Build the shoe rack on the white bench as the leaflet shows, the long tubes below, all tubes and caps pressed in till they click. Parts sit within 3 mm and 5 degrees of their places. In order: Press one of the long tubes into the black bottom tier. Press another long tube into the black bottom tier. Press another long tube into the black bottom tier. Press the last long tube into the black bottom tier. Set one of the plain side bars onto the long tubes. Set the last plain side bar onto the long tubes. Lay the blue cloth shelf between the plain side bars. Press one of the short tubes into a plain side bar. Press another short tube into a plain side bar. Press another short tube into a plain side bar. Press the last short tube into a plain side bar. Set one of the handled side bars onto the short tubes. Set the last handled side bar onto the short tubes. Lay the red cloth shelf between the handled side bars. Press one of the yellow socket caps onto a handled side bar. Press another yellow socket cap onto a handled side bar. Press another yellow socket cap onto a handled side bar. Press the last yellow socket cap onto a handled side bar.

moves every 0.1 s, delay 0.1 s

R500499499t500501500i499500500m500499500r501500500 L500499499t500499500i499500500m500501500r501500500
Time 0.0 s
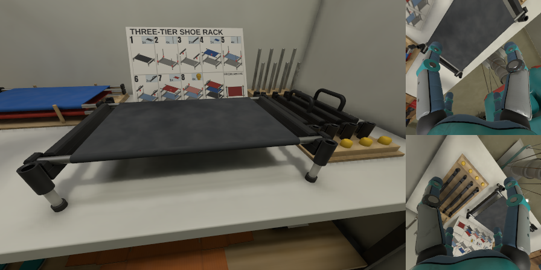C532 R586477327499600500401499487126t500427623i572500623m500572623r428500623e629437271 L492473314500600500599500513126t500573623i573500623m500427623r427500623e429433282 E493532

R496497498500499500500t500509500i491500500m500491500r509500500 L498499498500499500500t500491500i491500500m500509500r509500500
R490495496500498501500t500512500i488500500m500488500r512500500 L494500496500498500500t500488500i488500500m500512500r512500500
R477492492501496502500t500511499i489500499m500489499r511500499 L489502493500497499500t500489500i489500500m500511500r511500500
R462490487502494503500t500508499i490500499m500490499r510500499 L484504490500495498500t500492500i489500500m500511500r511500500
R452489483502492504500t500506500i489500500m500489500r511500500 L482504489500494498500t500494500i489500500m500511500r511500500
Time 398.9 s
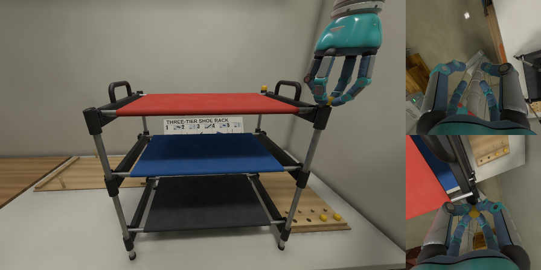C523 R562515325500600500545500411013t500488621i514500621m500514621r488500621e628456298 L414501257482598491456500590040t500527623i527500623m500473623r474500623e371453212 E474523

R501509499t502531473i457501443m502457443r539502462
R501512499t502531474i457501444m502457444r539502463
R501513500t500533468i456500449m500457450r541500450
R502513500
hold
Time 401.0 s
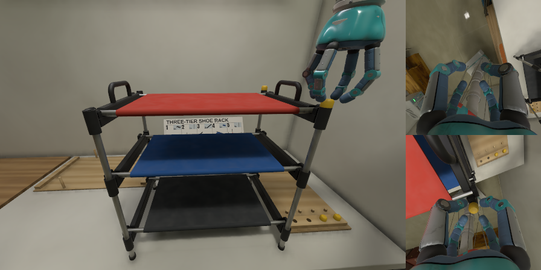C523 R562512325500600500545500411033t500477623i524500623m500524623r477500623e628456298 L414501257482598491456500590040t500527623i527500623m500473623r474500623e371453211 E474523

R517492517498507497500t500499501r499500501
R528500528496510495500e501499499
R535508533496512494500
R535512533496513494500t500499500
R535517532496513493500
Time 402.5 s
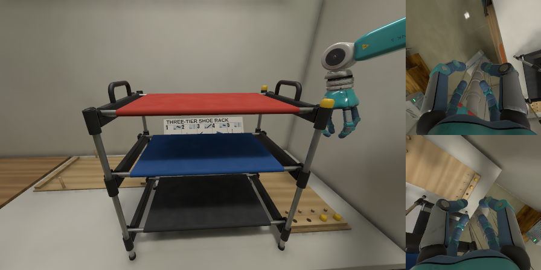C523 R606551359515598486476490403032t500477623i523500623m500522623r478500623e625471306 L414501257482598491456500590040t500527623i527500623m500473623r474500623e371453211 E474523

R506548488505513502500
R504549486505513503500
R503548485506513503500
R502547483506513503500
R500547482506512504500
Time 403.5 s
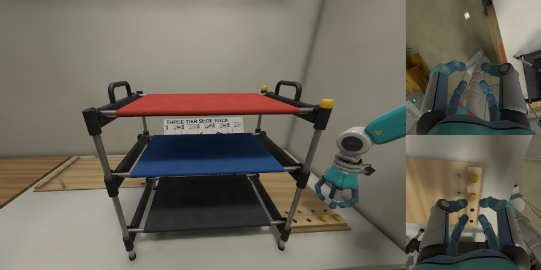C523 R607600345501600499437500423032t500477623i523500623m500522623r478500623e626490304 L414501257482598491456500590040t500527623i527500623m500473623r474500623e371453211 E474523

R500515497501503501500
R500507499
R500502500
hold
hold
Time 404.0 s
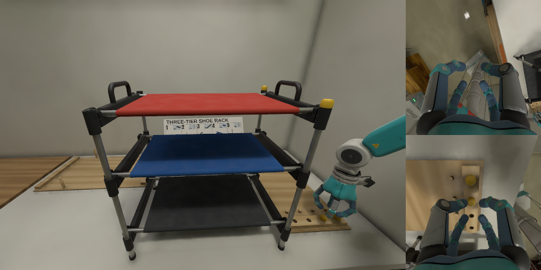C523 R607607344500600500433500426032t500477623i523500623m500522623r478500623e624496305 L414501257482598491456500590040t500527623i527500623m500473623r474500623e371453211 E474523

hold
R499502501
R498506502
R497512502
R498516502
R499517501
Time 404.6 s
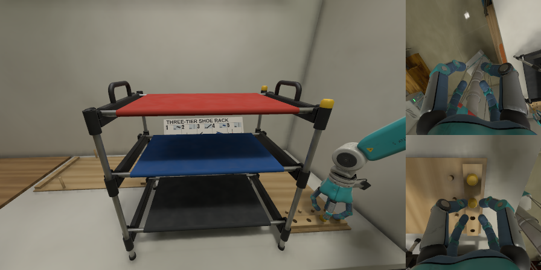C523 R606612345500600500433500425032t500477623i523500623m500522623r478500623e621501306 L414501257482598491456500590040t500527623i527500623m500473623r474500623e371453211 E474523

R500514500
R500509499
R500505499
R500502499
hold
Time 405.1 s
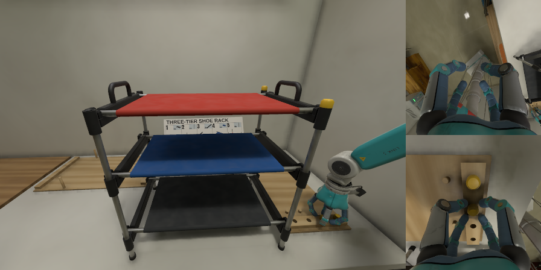C523 R606617345500600500433500426032t500477623i523500623m500522623r478500623e619505306 L414501257482598491456500590040t500527623i527500623m500473623r474500623e371453211 E474523

hold
Rt500508500i492500500m500492500r508500500
Rt500512500i488500500m500488500r511500500
Rt500506500i494500500m500495500r505500500
Rt500517490i475500485m500476485r525500485
Rt500528477i461500465m500462465r538500465
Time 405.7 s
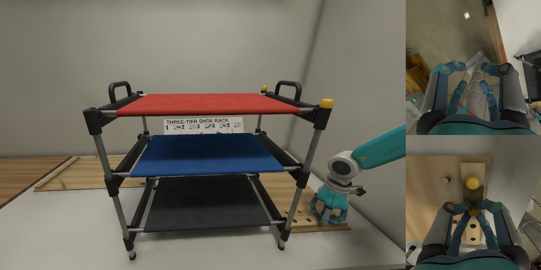C523 R606617345500600500433500426016t500486623i515500623m500515623r486500622e619505306 L414501257482598491456500590040t500527623i527500623m500473623r474500623e371453212 E474523

Rt500531473i459500458m500459458r540500459
Rt500531473i458500457m500459458r539500459
Rt500525480i462500466m500463467r534500470
Rt500528477i460500460m500460461r537500464
Rt500530473i457500454m500458454r540500458
Rt500533469i456500447m500457448r541500452
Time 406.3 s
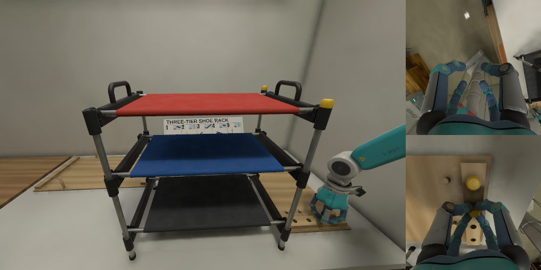C523 R606617345500600500433500425013t500488621i515500622m500514622r488500621e619505306 L414501257482598491456500590040t500527623i527500623m500473623r474500623e371453211 E474523

R500496499
R500489499
R500480501t500531471i457500450m500457451r540500456
R500473503t500527478i459500460m500460461r536500466
R499465509500500500500t500524482i462500466m501463467r533500472
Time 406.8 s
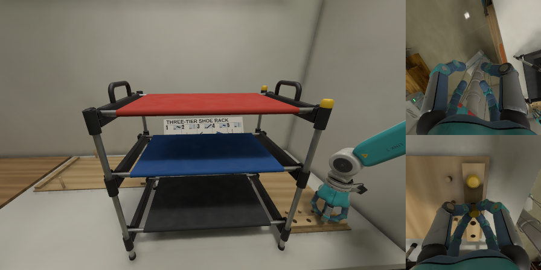C523 R606613345500600500433500425013t500488621i515500622m500514622r489500620e621502306 L414501257482598491456500590040t500527623i527500623m500473623r474500623e371453211 E474523

R498458518499500500500m501463467
R497454524m501463467
R496453525498500500500
R495453526
R494454526499500500500
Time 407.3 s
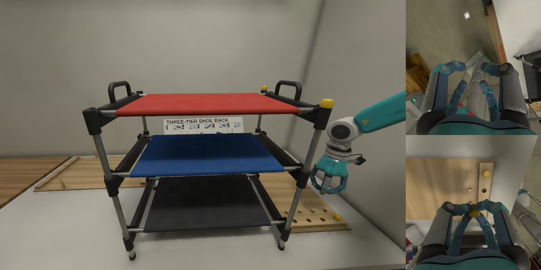C523 R604588356500600498433498425013t500488621i515500622m500514622r488500621e623487307 L414501257482598491456500590040t500527623i527500623m500473623r474500623e371453211 E474523

R493454526498500500500
R492453525
R491453524499500500500
R491454524499500500500
R489454523498500500500m501463466
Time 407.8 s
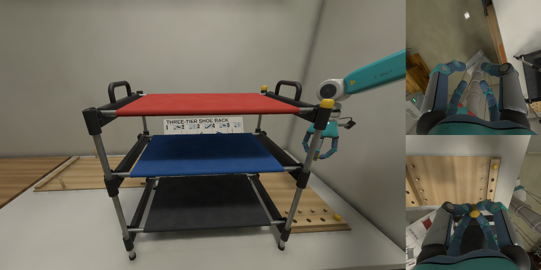C523 R600563370500600496434497425013t500488621i515500622m500514622r488500621e619479311 L414501257482598491456500590040t500527623i527500623m500473623r474500623e371453211 E474523

R487453522m501463466
R486453521499500500500m501463466r533501472
R485453520499500500500i462501465m501463466
R482453518499500500500i462501465m502463466
R480453515499500500500i462501465m502463466r533501473
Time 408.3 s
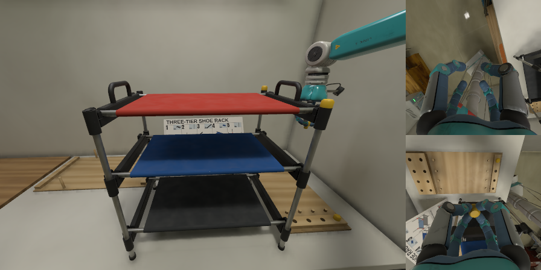C523 R592538382499600493434494425013t500488621i515500622m500514622r488500621e610473318 L414501257482598491456500590040t500527623i527500623m500473623r474500623e371453211 E474523

R478455512i462501465m502463466r533501473
R474455510i462501465m502463466r533501473
R470457505t501524482i462501465m502463466r533501473
R466459500499500500500t501524482i462501465m502463466r533501473e478481506
R464462494t501524482i462501465m502463466r533501473
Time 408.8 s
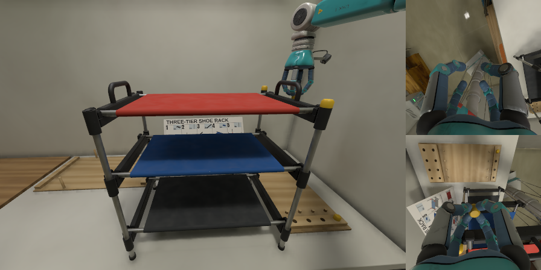C523 R578515387499600492434493425013t500488621i515500622m500514622r488500621e598465323 L414501257482598491456500590040t500527623i527500623m500473623r474500623e371453211 E474523

R461466490500500500500t501524482i462501465m502463466r533501473
R459469487t501524482i462501465m502463466r533501473
R459471485501500500500t501524482i462501465m502463466r533501473
R458473482t501524482i462501464m502463466r533501473
R457475480t501524482i462501464m502463466r533501473
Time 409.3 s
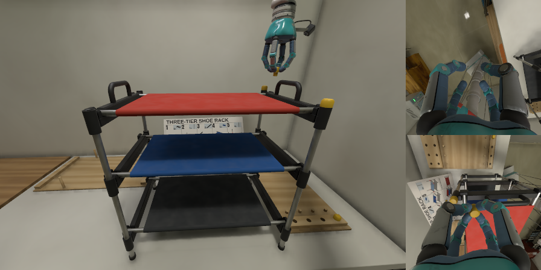C523 R556498381499600492434494425013t500488621i515500622m500514622r488500621e590457324 L414501257482598491456500590040t500527623i527500623m500473623r474500623e371452211 E474523

R457478479t501524482i462501464m502463466r533501473
R456480478501500500500t501524482i462501464m502463465r533501473
R456481477t501524482i462501464m502463465r533501473
R456482475t501524482i462501464m502463465r533501473
R456484474501500501500t501524483i462501464m502463466r533501474
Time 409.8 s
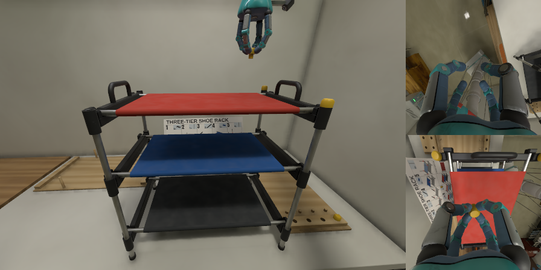C523 R534488371500600493434495425013t500488621i515500622m500514622r488500621e583453325 L414501257482598491456500590040t500527623i527500623m500473623r474500623e371452211 E474523

R456486474t501524483i462501464m502463466r532501474
R456488473t501524482i462501463m502463465r533501473
R456489473501500500500t501524482i462501463m502463465r533501473
R456490472t501524482i462501463m502463465r533501473
R456493471501500500500t501524482i462501463m502463465r533501473
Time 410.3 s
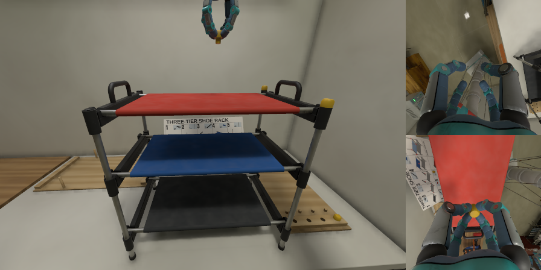C523 R507480356500600495434496425013t500487621i515500622m500514622r488500621e565448324 L414501257482598491456500590040t500527623i527500623m500473623r474500623e371452211 E474523

R457495471t501524482i462501463m502463465r532501473
R457497471501500500500t501524482i462501463m502463465r532501473
R457499471t501524482i462501463m502463465r532501474
R457502471501500501500t501524482i461501463m502463465r532501474
R458505470502500501500t501524482i461501463m503463465r532501474
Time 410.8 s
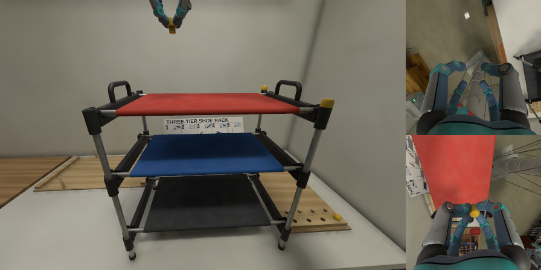C523 R483479340500600497434497425013t500487621i515500622m500514622r488500621e547446321 L414501257482598491456500590040t500527623i527500623m500473623r474500623e371452211 E474523

R459509470t501524482i461501463m503463465r532501474
R460514471501500500500t501524482i461501463m503463465r532501474
R462519472501500500500t501524482i461501463m503463465r532501474
R465525474t501524482i461501463m503463465r532501474
R470533477501499500500t501524483i461501463m503463465r532501475
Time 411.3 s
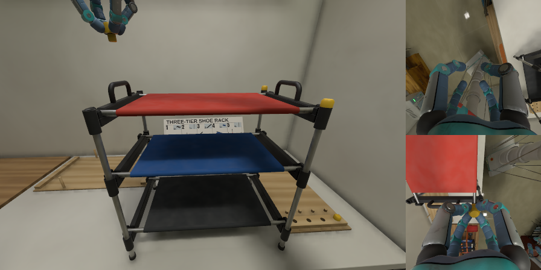C523 R462486326500600499434499425013t500487621i515500622m500514622r488500621e532448315 L414501257482598491456500590040t500527623i527500623m500473623r474500623e372452211 E474523

R478537482t501524483i461501463m503463465r532501475
R487536489t501524483i461501463m503463465r532501475
R494530494t501524482i461501462m503463464r532501474
R499521497t501524482i461501462m503463464r532501474
R501512498t501524482i461501462m503463464r532501474
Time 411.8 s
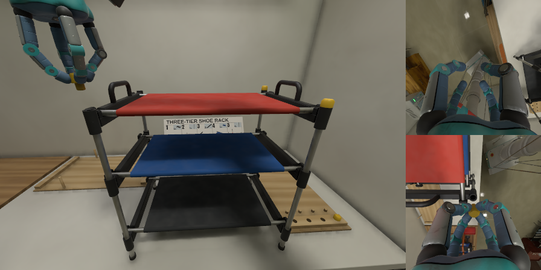C523 R451505319500600499434500425013t500487621i515500622m500514622r488500621e523457312 L414501257482598491456500590040t500527623i527500623m500473623r474500623e372452211 E474523

R501505499t501524483i461501462m503463465r532501475
Rt501524483i461501462m503463465r532501475
Rt501524483i461501462m503463465r532501475
Rt501524483i461501462m503463465r532501475
Rt501524483i461501462m503463465r532501475
Rt501524483i461501462m503463465r532501475
Rt501524483i461501462m503463465r532501475
Rt501524483i461501462m503463465r532501475
R502501501t501524482i461501461m503463464r532501475
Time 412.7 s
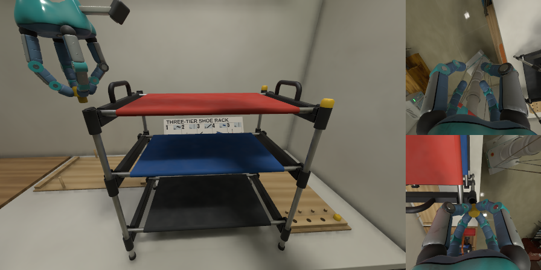C523 R451509319500600499434500424013t500487621i515500622m500514622r488500621e523459313 L414501257482598491456500590040t500527623i527500623m500473623r474500623e371452211 E474523

R503504502t501524482i461501461m503463464r532501475
R502505501t501524482i461501461m503463464r532501475
R501505500t501524482i461501461m503463464r532501475
R500505499t501524482i461501461m503463464r532501475
R500505498t501524482i461501461m503463464r531501475
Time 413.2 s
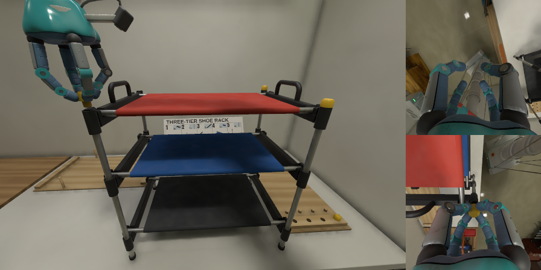C523 R452511319500600499434500424013t500487621i515500622m500514621r488500621e523460314 L414501257482598491456500590040t500527623i527500623m500473623r474500623e371452211 E474523

R501504498t501524482i461501461m503463464r531501475
R501503499t501524483i461501461m503463465r531501476
Rt501524483i461501461m503463465r531501476
R500500499t501524483i461501461m503463465r531501476
Rt501524483i461501461m503463465r531501476
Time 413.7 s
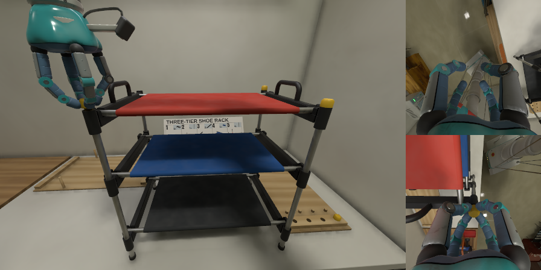C523 R452514319500600499434500425013t500487621i515500622m500514622r488500621e523461314 L414501257482598491456500590040t500527623i527500623m500473623r474500623e371452211 E474523

Rt501524483i461501461m503463465r531501476
R501499499t501524483i461501461m503462465r531501476
R501502499t501524483i461501461m503462465r531501476
R501505499t501524483i461501461m503462464r531501476
R501507499t501524482i461501460m503463464r531501476
R501509499t501526481i460501458m503461461r533501473
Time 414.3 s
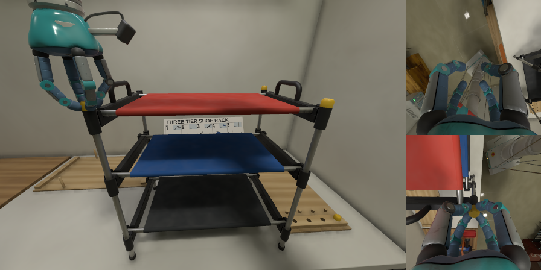C523 R452515319500600499434500425013t500487621i514500621m500514621r488500621e524462314 L414501257482598491456500590040t500527623i527500623m500473623r474500623e371452211 E474523

R501512499t501529477i458501452m502459455r537501467
R500515499t500532470i457500452m500458452r541500452
R500515499500500499500t500533468i457500449m500457449r542500449
R501514499
Ri456500450
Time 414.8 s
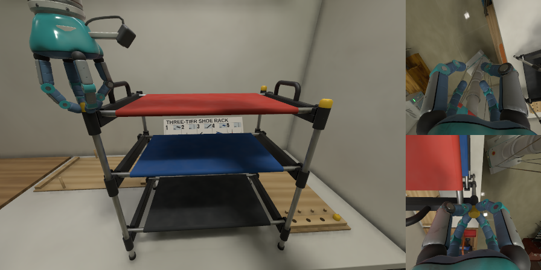C523 R452516320499600500434499425012t500488620i514500621m500514621r488500620e523463315 L414501257482598491456500590040t500527623i527500623m500473623r474500623e371453212 E474523

hold
R501513499t500527478i462500465m500462465r536500465
R501509499t500510494i483500491m500483491r516500491
R501504499t500499500i500500501m500500501r500500501
R500501499t500498500i501500500m500501500r499500500
R500499499t500498500i502500500m500502500r498500500
Rt500497499i502500499m500503499r497500499
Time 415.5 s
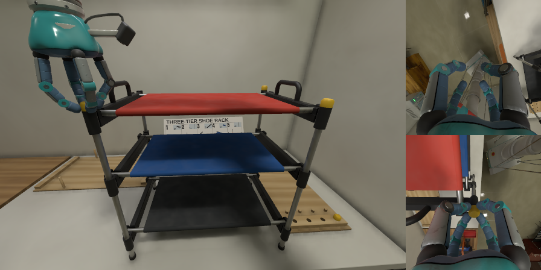C523 R452515319500600499434500425018t500485621i517500622m500516622r486500622e524462314 L414501257482598491456500590040t500527623i527500623m500473623r474500623e371452211 E474523

Rt500489501i509500500m500511500r488500500
Rt500489502i511500501m500512501r487500501
R501498499i508500502m500509502r490500502
Rt500501501i499500501m500499501r500500501
R501495499t500510497i485500495m500485495r513500496
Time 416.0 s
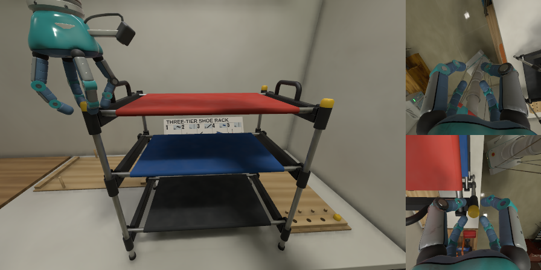C523 R452515319500600500434500425039t500474623i527500623m500527623r475500622e524462314 L414501257482598491456500590040t500527623i527500623m500473623r474500623e371452211 E474523

R500491499t500524488i466500480m500466480r533500481
R500486499t500533476i456500462m500456462r543500462
R501485499t500492505i510500506m500511506r489500506
R501488500t500486507i512500506m500514507r487500506
R500494499t500484507i515500506m500516507r485500506
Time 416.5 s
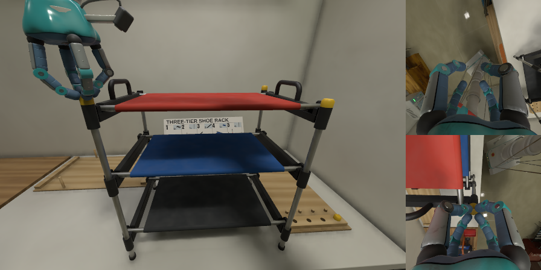C523 R452510319500600500434500425014t500486619i514500620m500513619r487500619e524460314 L414501257482598491456500590040t500527623i527500623m500473623r474500623e371452211 E474523

Rt500493503i508500503m500508503r492500503
Rt500501500i501500500m500501500r499500500
Ri498500499m500498499
Rt500502499m500498499r502500499e501492498
Re500483495
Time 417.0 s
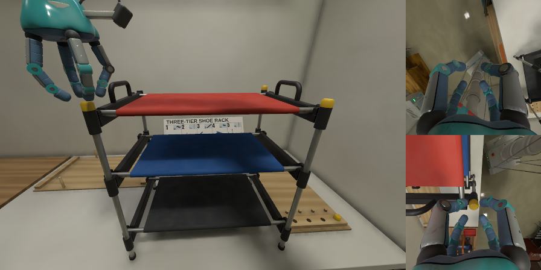C523 R452510319500600500434500425034t500477624i524500623m500524624r476500623e523459313 L414501257482598491456500590040t500527623i527500623m500473623r474500623e371452211 E474523

R501498499e499480493
Re499481492
Re498483492
R501498500e498484492
hold
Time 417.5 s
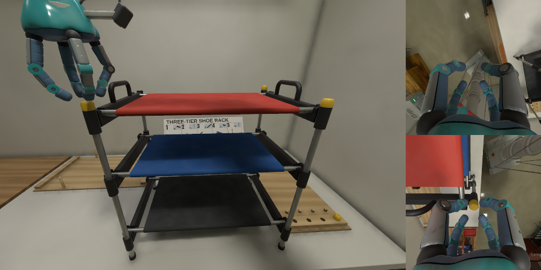C523 R452510319500600499434500425033t500477623i523500623m500523623r477500623e522448309 L414501257482598491456500590040t500527623i527500623m500473623r474500623e371452211 E474523

hold
hold
hold
R501488500501502500500
R504475502501504500500
R511462507500506502500
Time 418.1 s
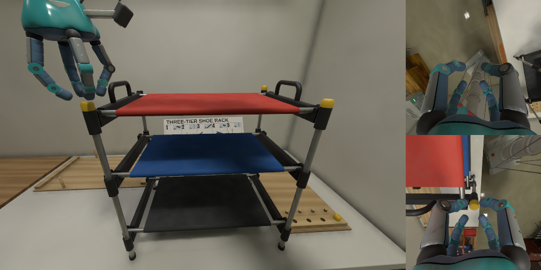C523 R452508319500600500433500425033t500477623i523500623m500523623r477500623e523446308 L414501257482598491456500590040t500527623i527500623m500473623r474500623e371453211 E474523

R518456513500508503500
R526457519500509503500
R532463523499509504500
R536469526499509505500
R540475528499509505500
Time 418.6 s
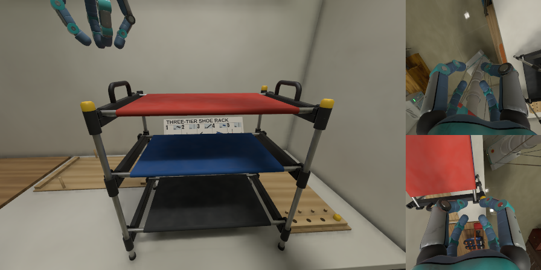C523 R463488328495600500423496436033t500477623i523500623m500523623r477500623e536436311 L414501257482598491456500590040t500527623i527500623m500473623r474500623e371453211 E474523

R542480529499509505500
R543483529499508505500
R543487529498508505500
R544490529498509505500
R545492528498509505500
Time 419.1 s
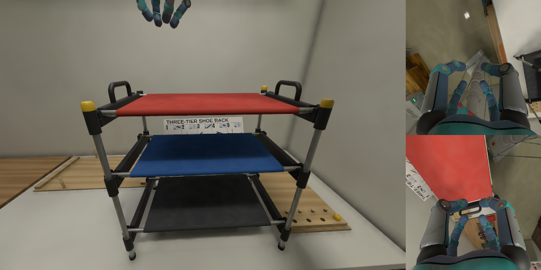C523 R488477345483599499414485451033t500477623i523500623m500523623r477500623e564433317 L414501257482598491456500590040t500527623i527500623m500473623r474500623e371453211 E474523

R546494528498509505500
R546497527498508505500
R547499526498508505500
R547502525498509504500
R548504525498509504500
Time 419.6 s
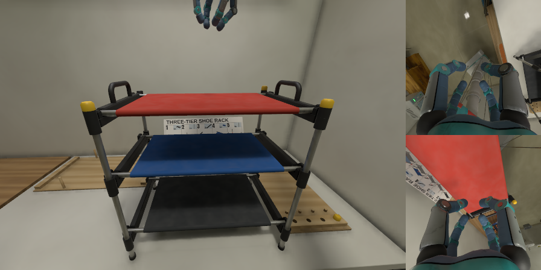C523 R510476359474597499410475465033t500477623i523500623m500523623r477500623e581436318 L414501257482598491456500590040t500527623i527500623m500473623r474500623e371453211 E474523

R549507523498508503500e528508496
R548510520497508503500e525508496
R548513518497509502500
R548516516497509501500
R548520512498508501500
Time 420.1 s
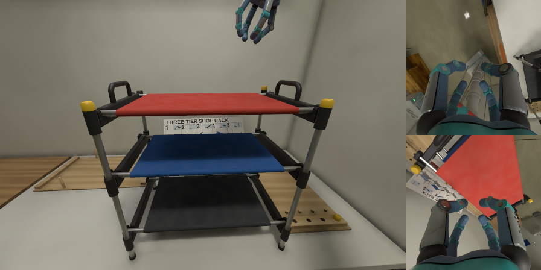C523 R536481372468595498407468482033t500477623i523500623m500523623r477500623e596441316 L414501257482598491456500590040t500527623i527500623m500473623r474500623e371453211 E474523

R547524508498508500500
R544527502497508499500
R542530498497508498500
R540533494498508497500
R539535492498509497500
